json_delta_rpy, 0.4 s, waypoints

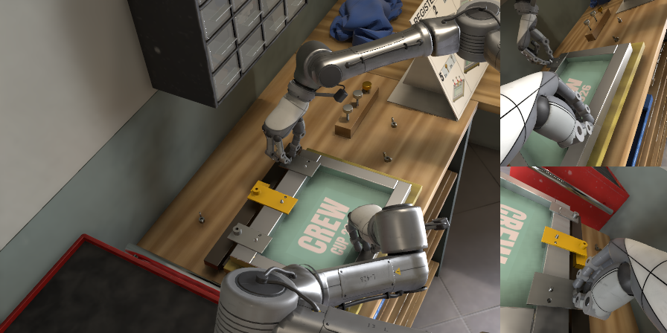R 700 -247 886, -1 3 -100, 44 90 2, 7, tips 17 38 133, 26 60 135, 7 61 135, -11 46 60. L 435 -85 877, 1 -1 -100, -74 67 -1, 0, tips 18 -46 132, 24 -57 134, 6 -57 134, -11 -61 131. Base. Camera 222 631 1926, 38 -57 -73, -89 -45 -11

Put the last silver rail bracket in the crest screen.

{"right": {"position": {"x": 1.1, "y": -0.1, "z": -0.2}, "grip": 0.07, "thumb": {"thumb_x": 0.0, "thumb_y": -1.2, "thumb_z": 0.1}, "index": {"index_x": 0.0, "index_y": 1.1, "index_z": 0.1}, "middle": {"middle_x": 0.1, "middle_y": 1.0, "middle_z": 0.0}, "ring": {"ring_x": 0.0, "ring_y": -0.6, "ring_z": 0.2}}, "left": {"position": {"x": 0.6, "y": 2.1, "z": -10.5}, "rotation": {"roll": 0.5, "pitch": 0.2, "yaw": 0.2}, "thumb": {"thumb_x": 0.0, "thumb_y": -3.4, "thumb_z": -0.8}, "index": {"index_x": 0.1, "index_y": 1.3, "index_z": 0.1}, "middle": {"middle_x": 0.0, "middle_y": -1.0, "middle_z": 0.0}, "ring": {"ring_x": 0.0, "ring_y": -0.7, "ring_z": 0.0}}, "base": {"forward": 0.0, "left": 0.2, "turn_left": 0.0}}
